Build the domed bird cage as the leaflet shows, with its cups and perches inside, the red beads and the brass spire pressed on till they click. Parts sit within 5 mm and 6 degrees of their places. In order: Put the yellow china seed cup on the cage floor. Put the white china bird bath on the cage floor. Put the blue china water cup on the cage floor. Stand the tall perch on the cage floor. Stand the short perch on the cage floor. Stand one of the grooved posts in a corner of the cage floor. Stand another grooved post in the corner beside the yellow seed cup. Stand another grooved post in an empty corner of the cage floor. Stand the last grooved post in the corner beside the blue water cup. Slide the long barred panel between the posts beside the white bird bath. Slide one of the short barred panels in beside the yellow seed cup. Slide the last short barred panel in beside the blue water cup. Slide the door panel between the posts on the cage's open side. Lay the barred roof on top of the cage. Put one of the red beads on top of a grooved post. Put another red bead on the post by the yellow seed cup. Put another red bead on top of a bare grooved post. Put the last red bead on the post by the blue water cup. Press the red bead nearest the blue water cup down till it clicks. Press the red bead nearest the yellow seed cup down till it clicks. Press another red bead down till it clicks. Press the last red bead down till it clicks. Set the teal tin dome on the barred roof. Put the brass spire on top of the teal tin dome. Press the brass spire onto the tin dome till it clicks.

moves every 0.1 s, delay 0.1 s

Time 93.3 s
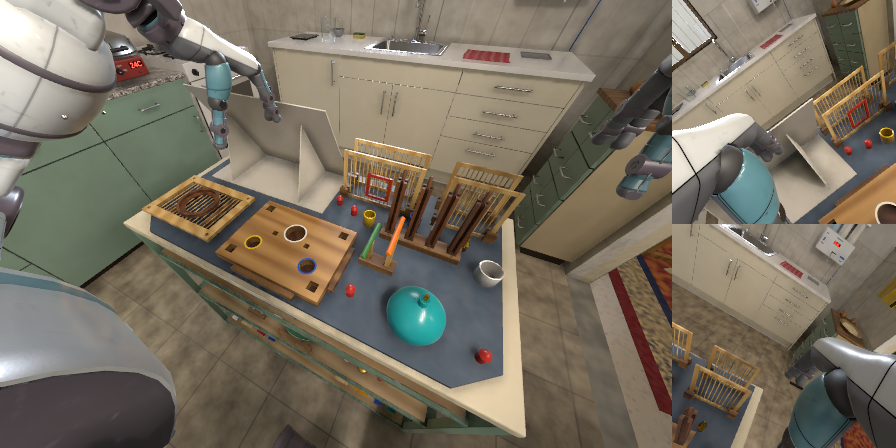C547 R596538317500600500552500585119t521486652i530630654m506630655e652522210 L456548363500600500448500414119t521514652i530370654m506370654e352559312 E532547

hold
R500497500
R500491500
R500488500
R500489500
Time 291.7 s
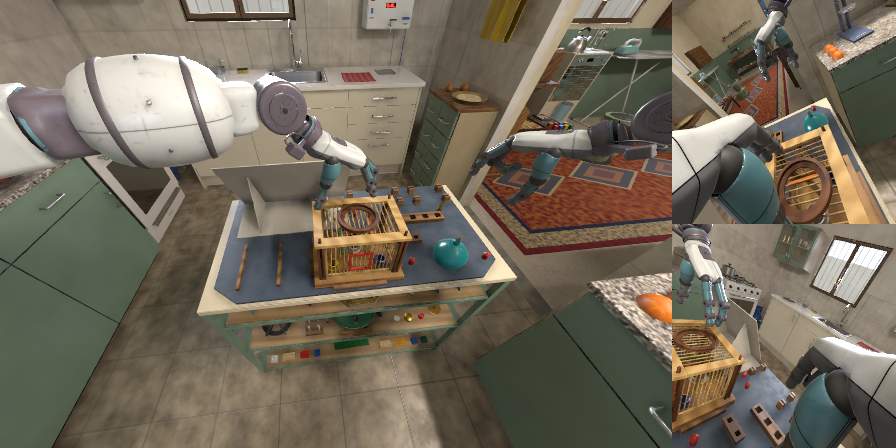C546 R596581364475597509442478579060t522504653i521613655m508554593e675532238 L504586359505600500408504462119t521514652i530371654m505370655e380527297 E486546

R457529497496515495500t500511500i500490500 L450486493500488495500e458497459
R462535495496516495500t500510500i500490500 L449490493500487495500e458499455
R467538493496517495500t500510500i500490500 L448491493500486495500e461500453
R470540491497517495500t499509500i500489500 L447492493500486495500e464502452
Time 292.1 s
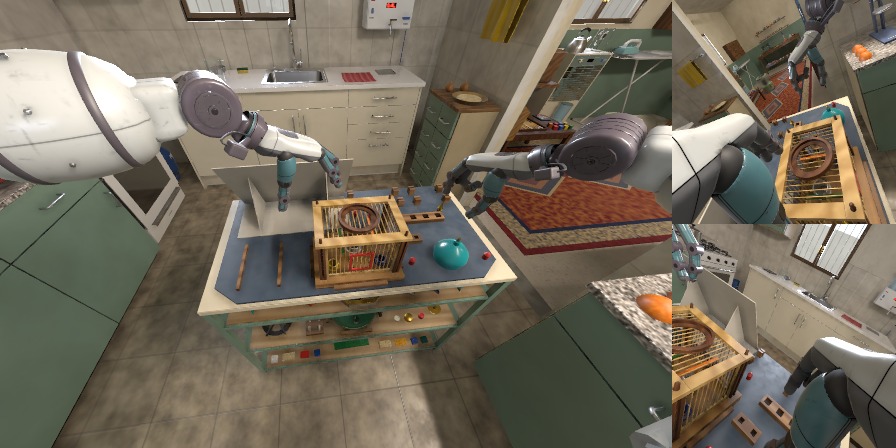C546 R579594362485599507461487591041t522516653i521600655m508554593e674532247 L482580356512599503417512446119t521514652i530371654m505370655e362525278 E486546

R473541490497517494500t500509500i501489500 L447493493501486495500
R475545490496517494500t500509500i501489500 L447497492500486495500
R478547492496517494500t500508500i500495500 L447497492500486495500e472507448
R482550493496516495500t500503500i500496500 L447500491500486495500e476507448
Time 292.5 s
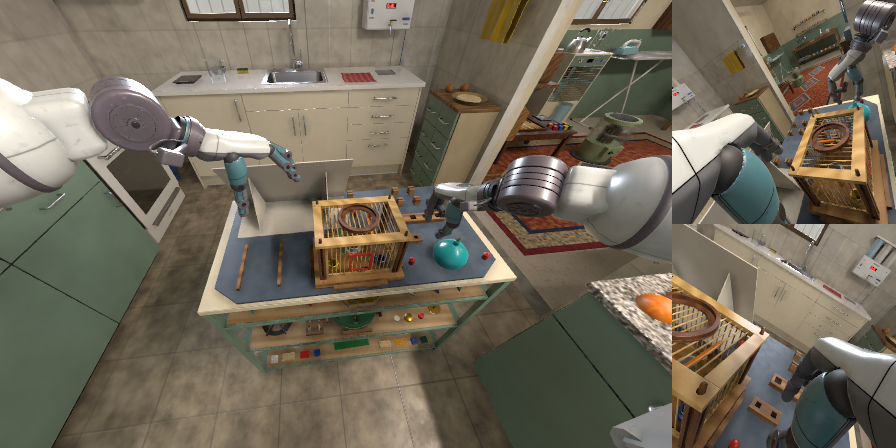C546 R568612358493600505485494599023t521527653i522587655m508554593e671539262 L459577353519598507432519429119t521514652i530371654m505370655e347528257 E486546

R488551495496514495500t500499500i500499500 L448503488500487496500e479509448
R492548497497512495500t501502499i501495499m500500499 L449505487501488496500e482507447
R496540498498507497500t500501500i500499500m500500501 L452511487501489496500
R499527499500503498500t500502500i500499500m500500501 L456514489501491497500
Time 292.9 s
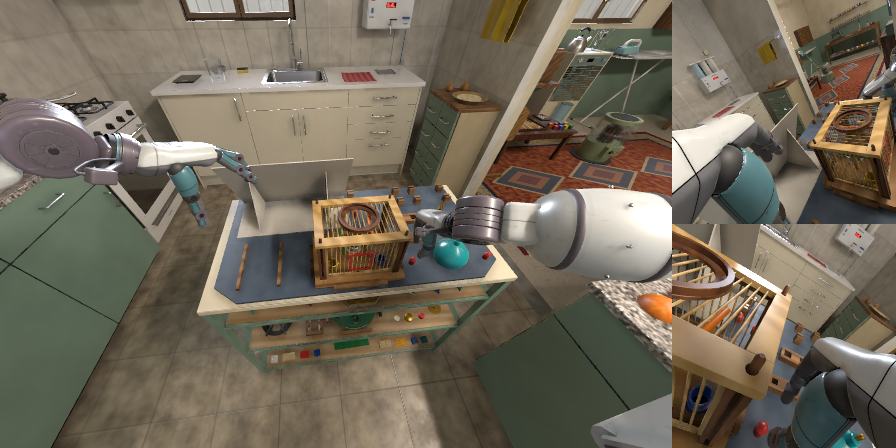C546 R563633356499600501504499600018t522530653i523583654m508554592e664550277 L437579347524596513448524418119t521514652i530371654m505370655e338531234 E486546

R501516499t500505499i500496499m500500498 L470520492499494498500
Rt500501500i500501500m500500499 L485518496
L495512499500500501500
Rm500500501
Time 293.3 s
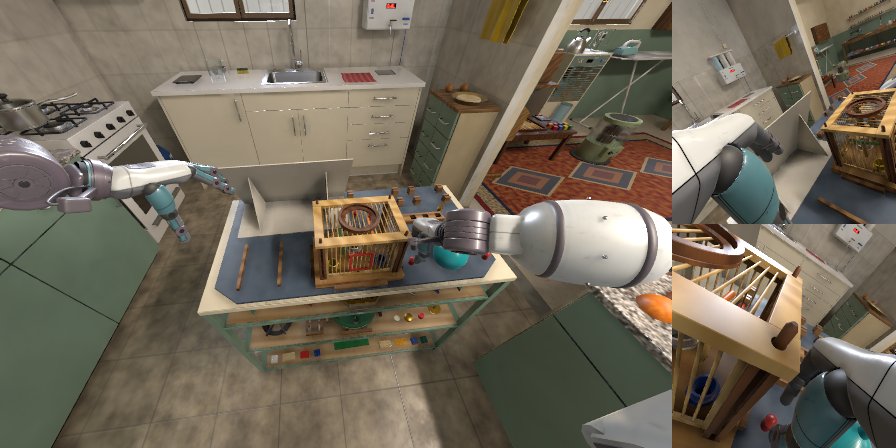C546 R563638356500600501505499600015t522533653i523583654m508554592e663554280 L425586344526595515455525414119t521514652i530371654m505370655e335536221 E486546

Rm500500501
hold
hold
hold
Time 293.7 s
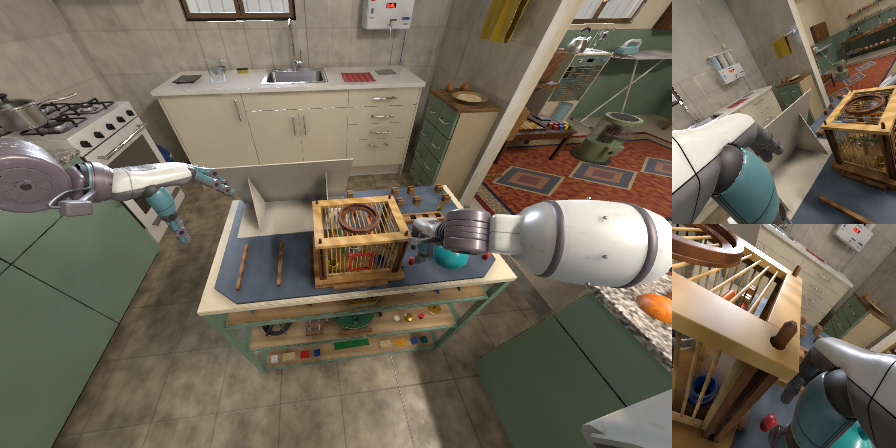C546 R563638356501600501505499600017t521532653i523584655m509554593e663554280 L425587344525596515455525415119t521514652i530371654m505370655e335536221 E486546

R500511500499500500500
R500520500
R499523500
R499520500e497504505
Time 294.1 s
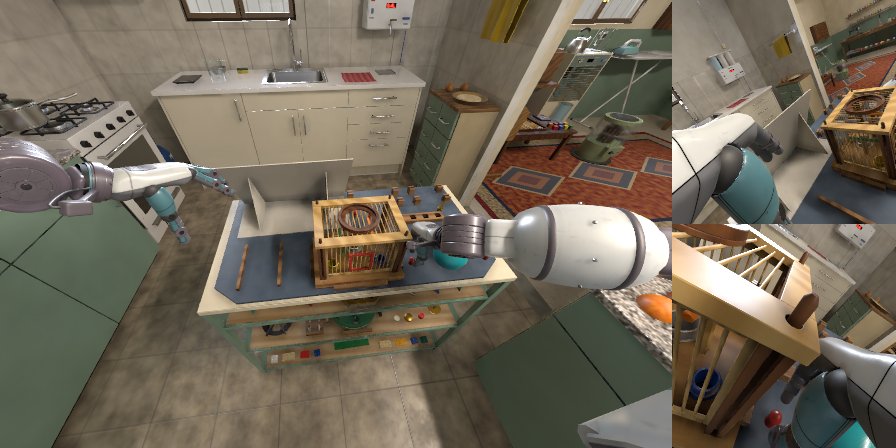C546 R563644356501600500505500600017t521532653i523585655m509554593e662555280 L425587344525596515454525415119t521514652i530371654m505370655e335536221 E486546

R500512499
hold
hold
R500500500
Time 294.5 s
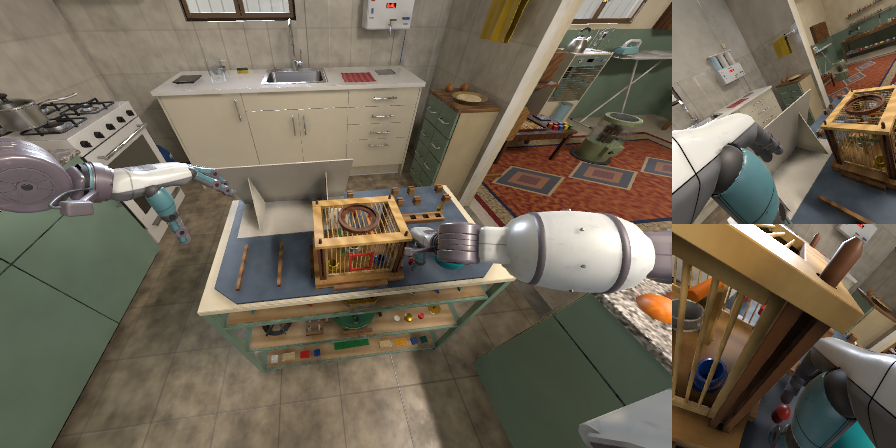C546 R563648356501600500505500600017t521532653i523585655m509554593e661557282 L425587344525596515454525415119t521514652i530371654m505370655e335536221 E486546

Rt500502500i500499500
Rt500505500i500496500
Rt500505500
Rt500504500i500496500
Rt500504500i501496500
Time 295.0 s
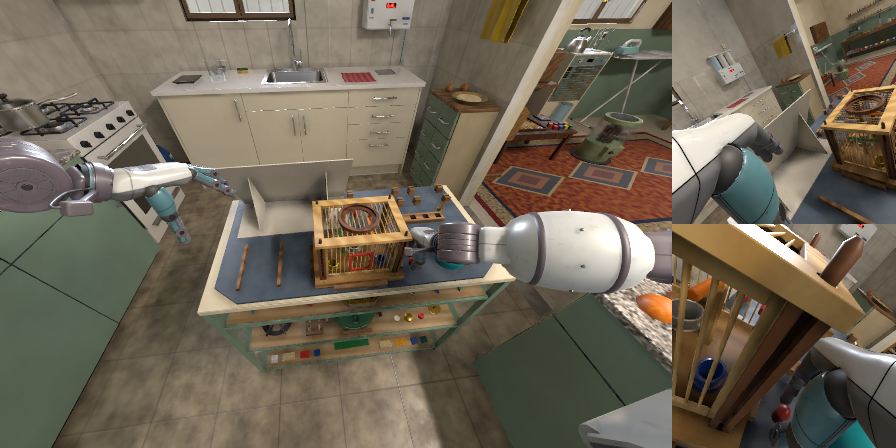C546 R563648356501600500505500600012t522536653i523582655m509554593e661557282 L425587344525596515454525415119t521514652i530371654m505370655e335536221 E486546

Rt500504500i501496500
Rt499504500i500496500
Rt500504500i500496500
Rt500501500i500498500
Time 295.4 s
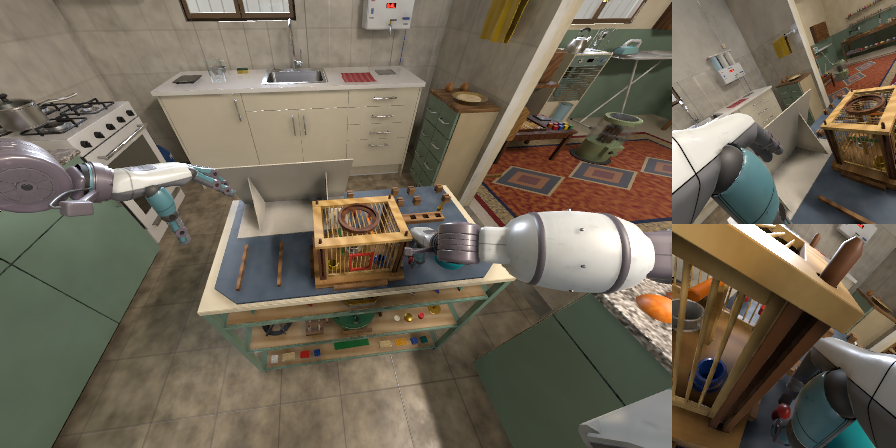C546 R563648356501600500505500600005t522540653i524577655m509554593e661557282 L425587345525596515454525415119t521514652i530371654m505370655e335536221 E486546

Rt501503499i501497499m500500499
Rt501508497i501493497m500500496
Rt501511497i501489497
R500499500i501490497m500500496
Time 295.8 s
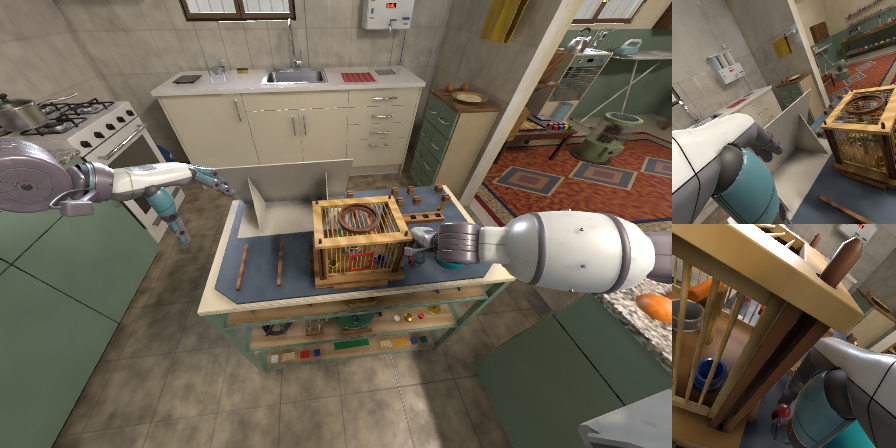C546 R563648356501600500505500600003t522541653i524576654m509554591e661557282 L425587345525596515454525415119t521514652i530371654m505370655e335536221 E486546

R500493500m500500496
R500487500m500500496
R500486500t501510497m500500496
R500488500
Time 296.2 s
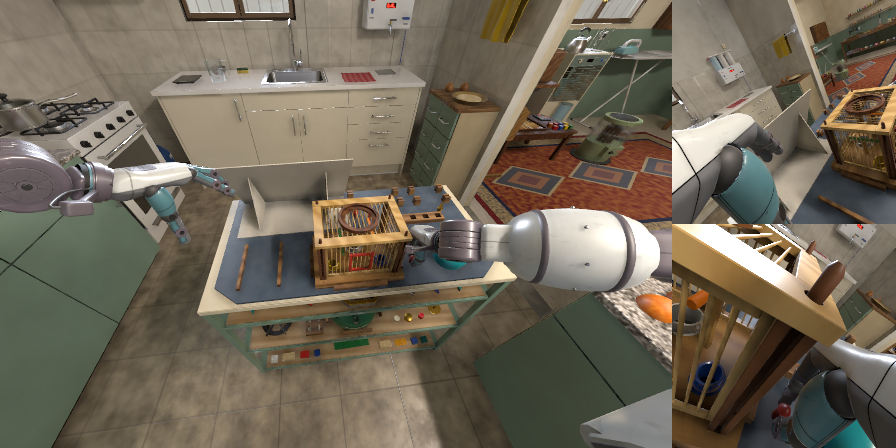C546 R563645356501600500505500600002t522542653i524575654m509554586e661556281 L425587344525596515454525415119t521514652i530371654m505370655e335536221 E486546

R500493500m500500496
R500497500500499500500
Rm500500496
hold
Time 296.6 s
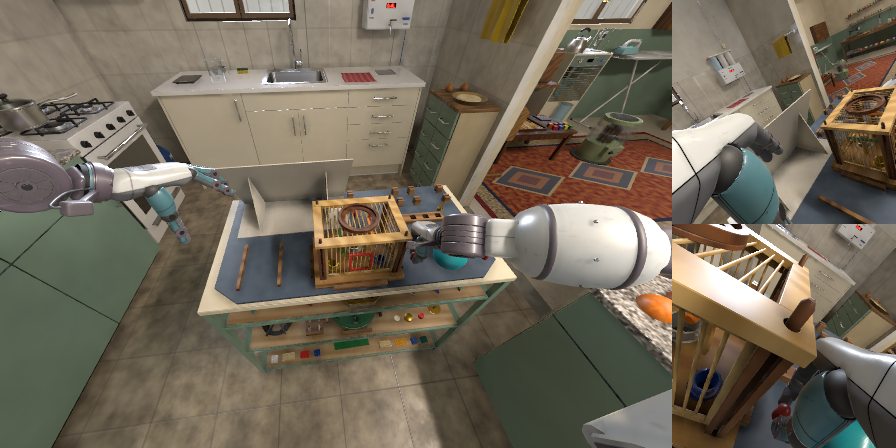C546 R563642356501600500505500600002t522542653i524575654m509555581e662554281 L425587345525596515454525415119t521514652i530371654m505370655e335536221 E486546

Rm500501498
hold
R499500500
hold
hold
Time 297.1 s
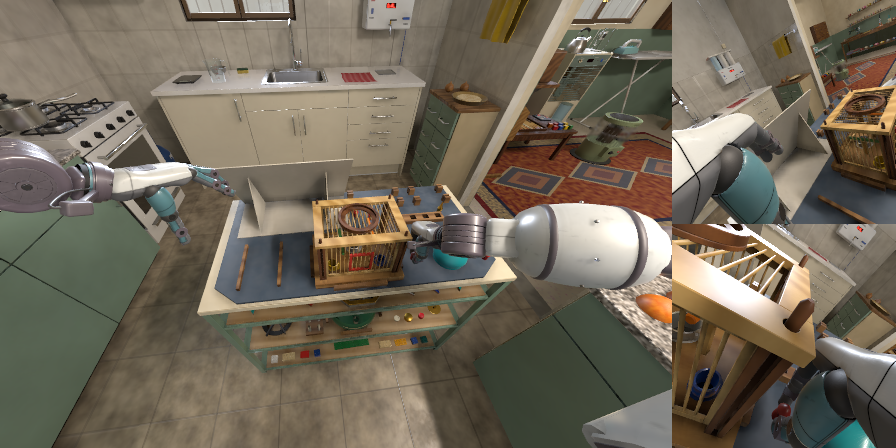C546 R563642356501600500504500600003t522542653i524575654m509555579e662554281 L425587345525596515454525415119t521514652i530371654m505370655e335536221 E486546

hold
R500489500
R499476500
R498461501
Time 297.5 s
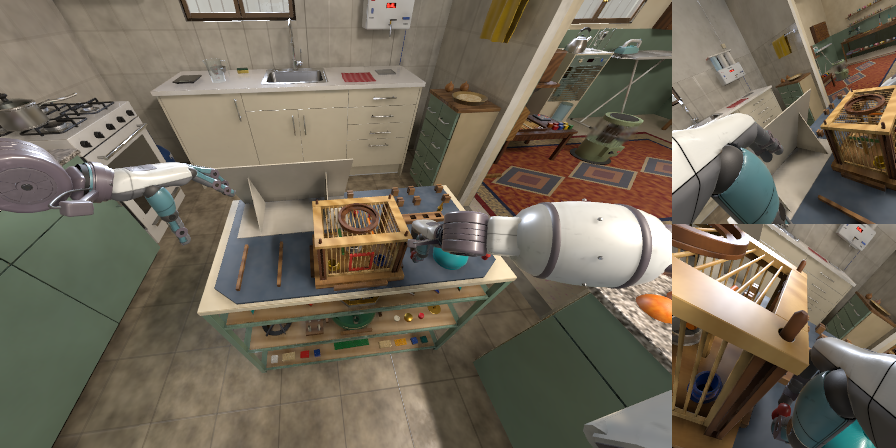C546 R563639356501600500504500600003t522542653i524575654m509555579e662554280 L425587344525596515454525415119t521514652i530371654m505370655e335536221 E486546

R498453501
R495448502
R493447503
R488447505
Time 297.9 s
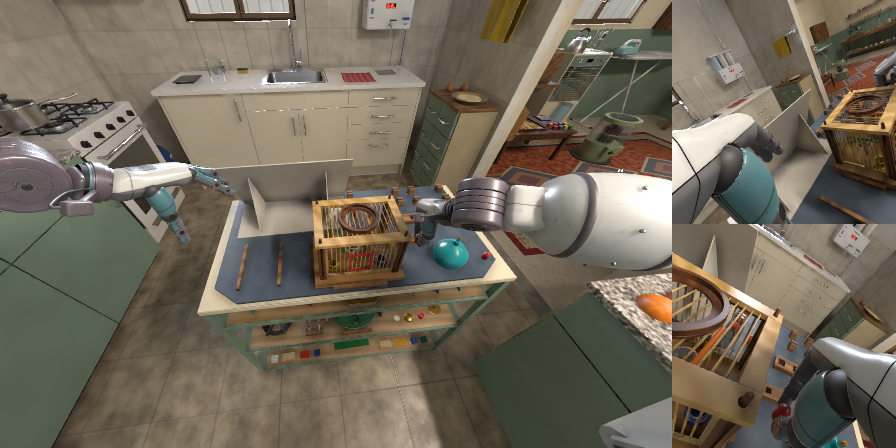C546 R561618357500600501504499600003t522542653i524575654m509555579e664549279 L425587345525596515454525415119t521514652i530371654m505370655e335536221 E486546

R483450507e491493519
R475456510e484497530
R467461513500501499500e476501541
R458469514e469504549
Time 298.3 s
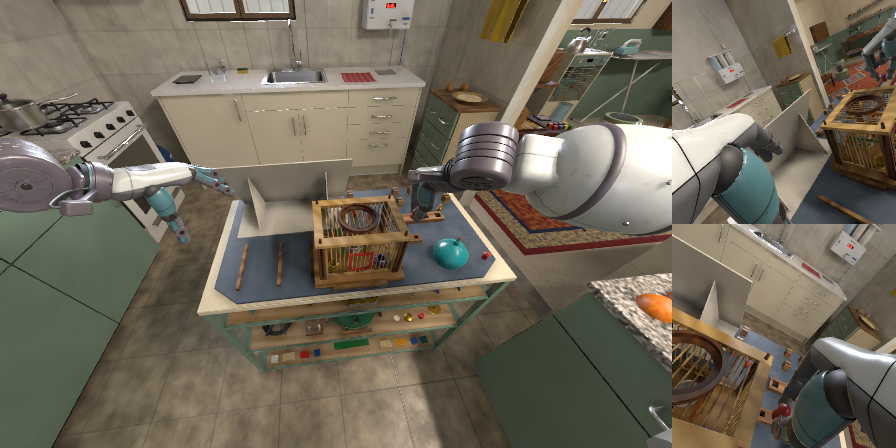C546 R552597360500600501505499600003t522542653i524575654m509555579e660547286 L425587345525596515454525415119t521514652i530371654m505370655e335536221 E486546

R453476513500500499500
R450482511
R449486511501500499500
R448491510e453503545
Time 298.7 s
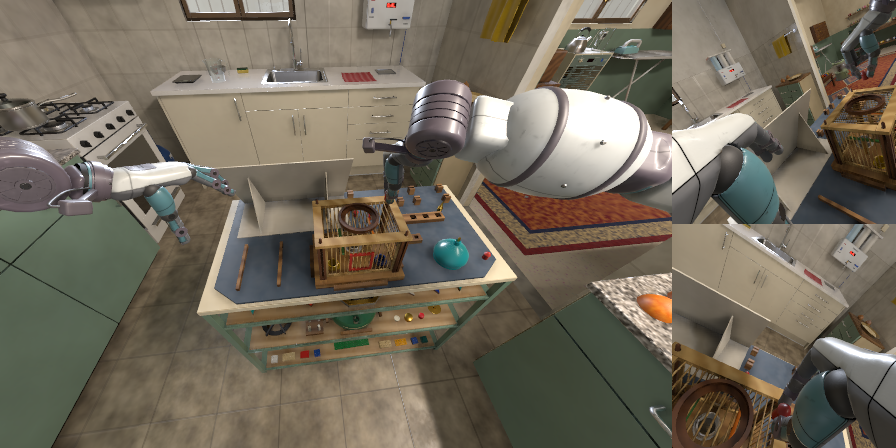C546 R532587365501600500505500600003t522542653i524575654m509555579e645548307 L425586344525596515454525415119t521514652i530371654m505370655e335536221 E486546

R447493510e450501542
R447495511e450501538
R447497512e449502534
R448499514e449502530
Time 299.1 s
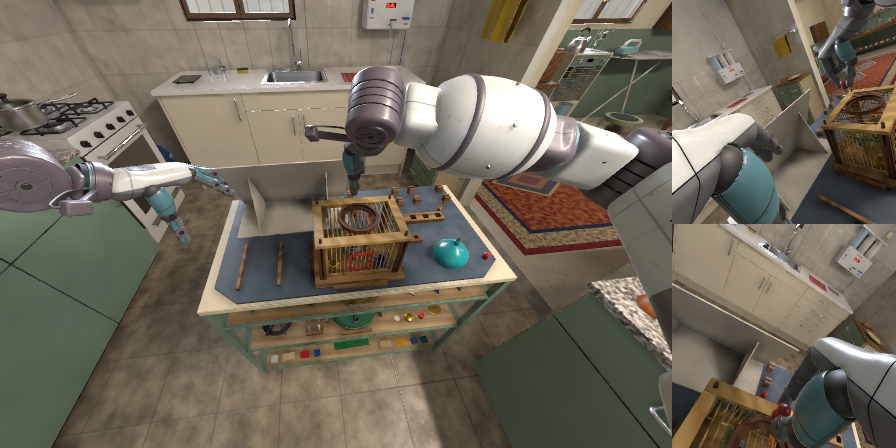C546 R509584369502600501505499600003t522542653i524575654m509555579e623550326 L425587344525596515454525415119t521514652i530371654m505370655e335536221 E486546

R450504515e451503525
R458512513
R469520510 L500500500
R484525505
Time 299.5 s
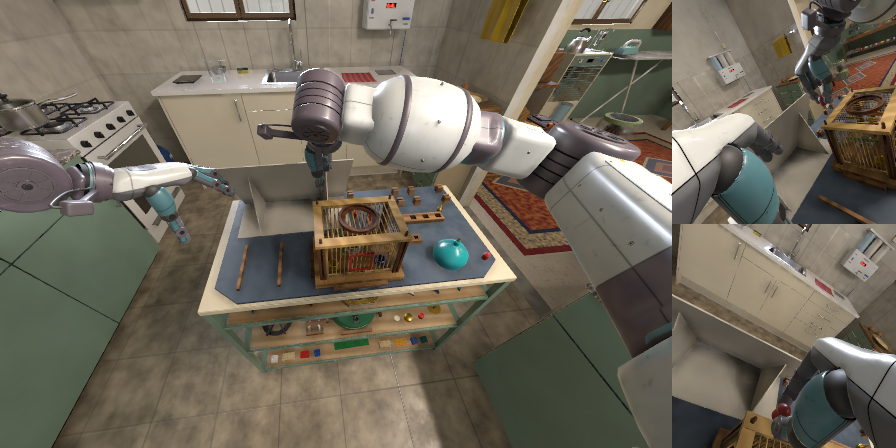C546 R489588375502600500505500600003t522542653i524575654m509555578e603551337 L425587345525596515454525415119t521514652i530371654m505370655e335536221 E486546

R496522502
R502513500
hold
hold
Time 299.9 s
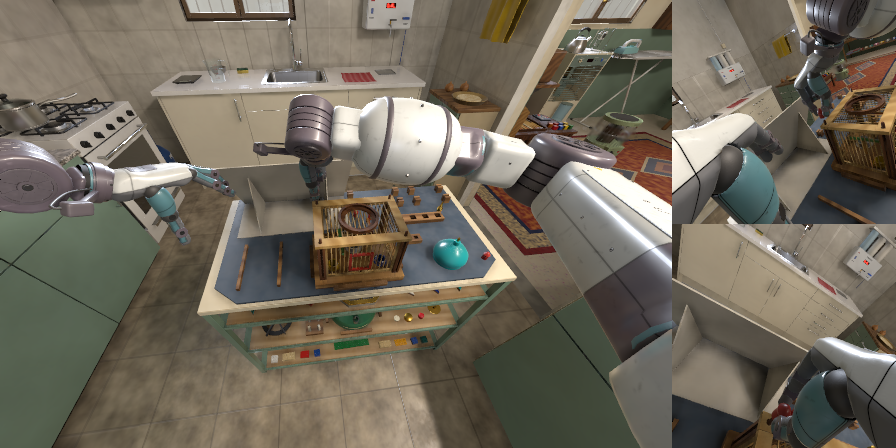C546 R487595376502600501505499600003t522542653i524575654m509555579e599556338 L425587345525596515454525415119t521514652i530371654m505370655e334536221 E486546

hold
R500503500501500500500
R500506500
R500508499
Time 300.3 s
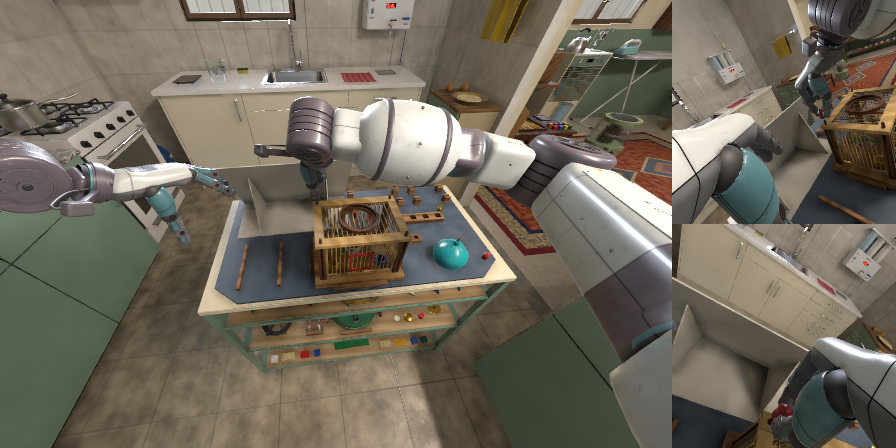C546 R487596376501600502505498600003t522542653i524575654m509555579e599557337 L425587345525596515454525415119t521514652i530371654m505370655e335536221 E486546

R500507499e501500500
R500507500
R500505500
R500503500t500509497i502489497
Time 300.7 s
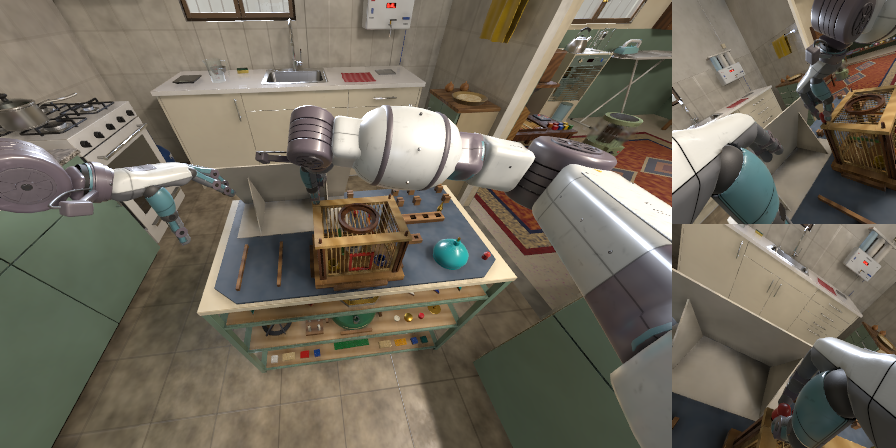C546 R487599376501600502505498600003t522542653i524575654m509555579e599557337 L425587344525596515454525415119t521514652i530371654m505370655e335536221 E486546

hold
hold
R500503500501500500500
R500505500
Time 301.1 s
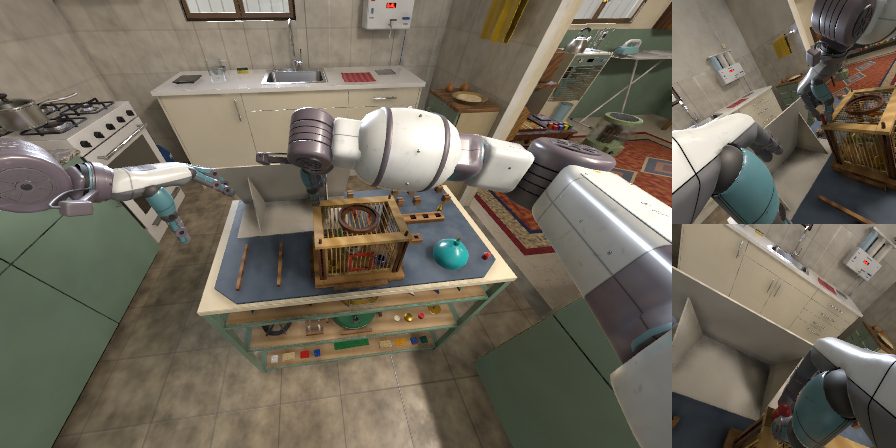C546 R487600376501600502505498600003t521542653i524575655m509555578e599558337 L425587344525596515454525415119t521514652i530371654m505370655e335536221 E486546

hold
R501501500
hold
hold
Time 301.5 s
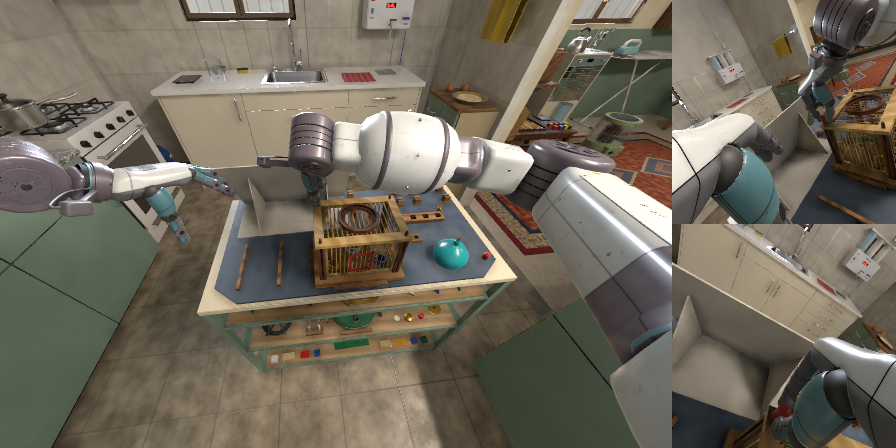C546 R487601376501600503505497600003t521542653i524575655m509555578e600559337 L425587344525596515454525415119t521514652i530371654m505370655e335536221 E486546

Rt501507498i501492498
Rt500502499i500497499
Rt500499500i500501500
hold
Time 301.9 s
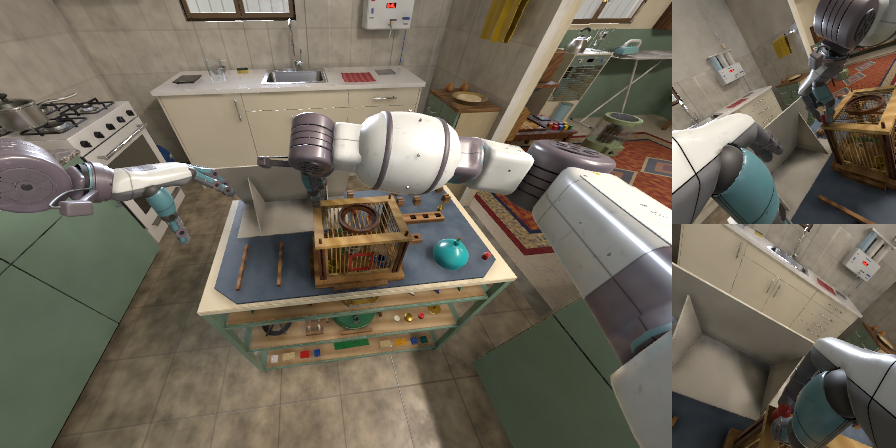C546 R487601376501600503505497600004t521541653i524575655m509555578e600559337 L425587344525596515454525415119t521514652i530371654m505370655e335536221 E486546

Ri500501500
Rt500499500
Rt500497500i500503500
Rt500492500i499507500m500499503
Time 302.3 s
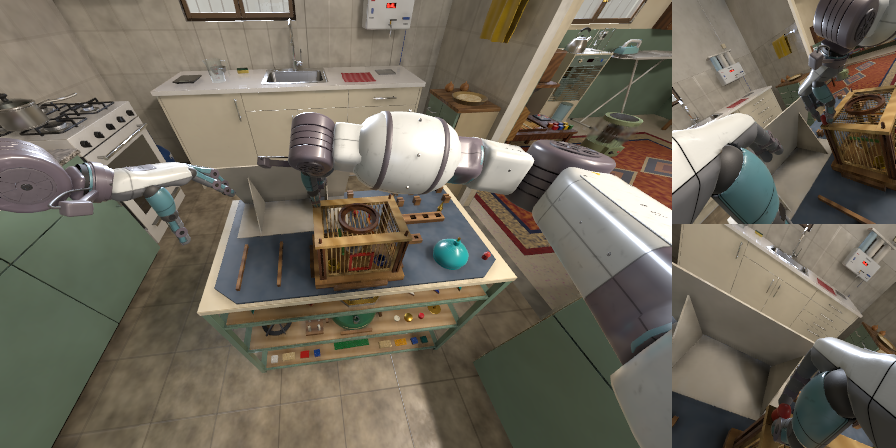C546 R487601376501600503505497600006t521540653i524577655m509555579e600559337 L425587344525596515454525415119t521514652i530371654m505370655e335536221 E486546

Rm500500507
Rm500501509
Rm500500508
Rt501499501m500500503
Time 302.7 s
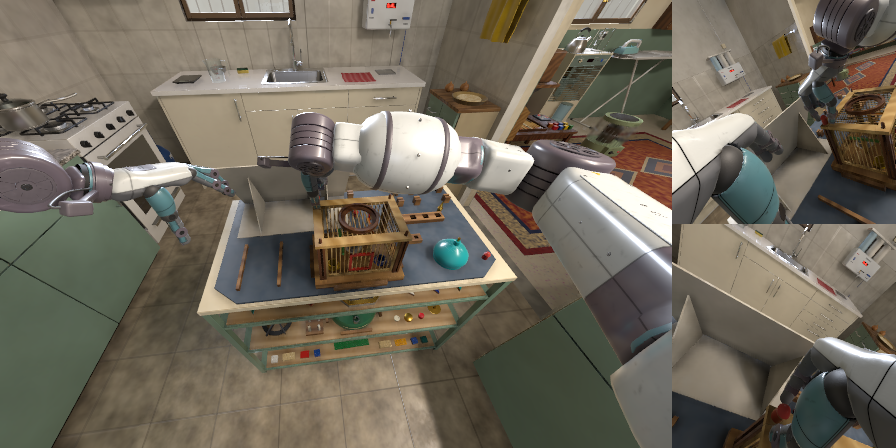C546 R487601376501600503505497600017t521533653i523584655m509555587e600559337 L425587344525596515454525415119t521514652i530371654m505370655e335536221 E486546

Rm500500503
Rm500500503
hold
Rm500500502
hold
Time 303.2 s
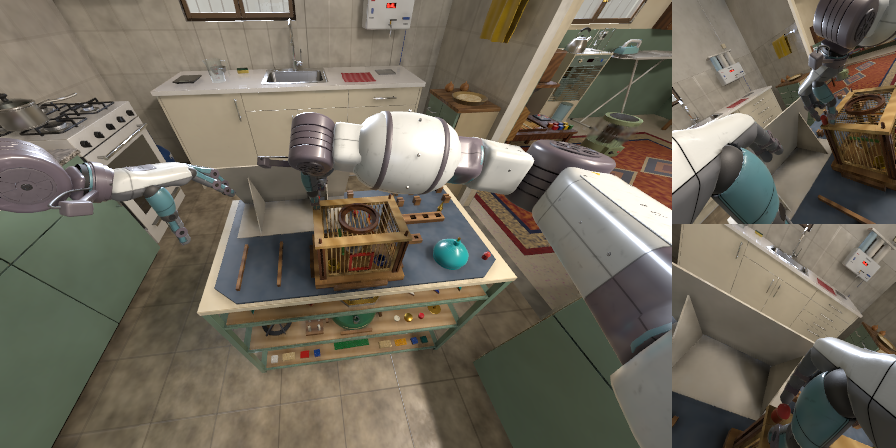C546 R487601376501600503505497600017t521532654i523584655m509555592e600559337 L425587344525596515454525415119t521514652i530371654m505370655e335536221 E486546

R500498500
R500490500
R501480500m500499501
R508474499
R518475498e517486495
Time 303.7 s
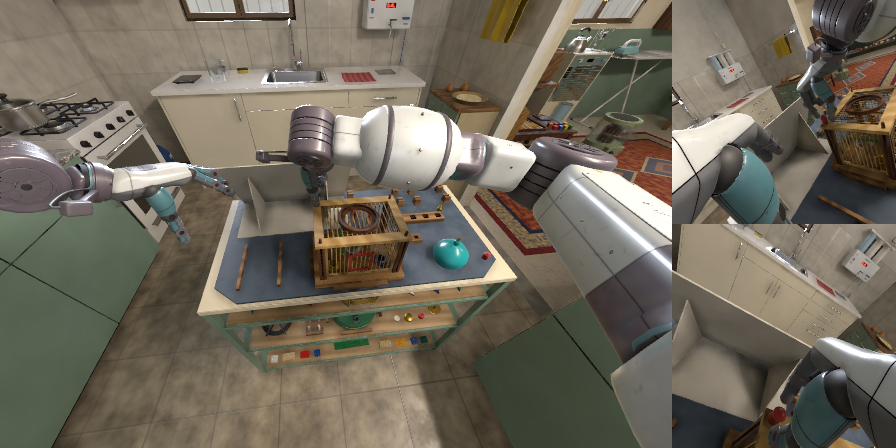C546 R487597376501600503505497600017t522532654i523584655m509555593e600557337 L425587344525596515454525415119t521514652i530371654m505370655e335536221 E486546

R533483498e531487488
R546490498e543491480
R552498497e548497474
R552502496e550499470
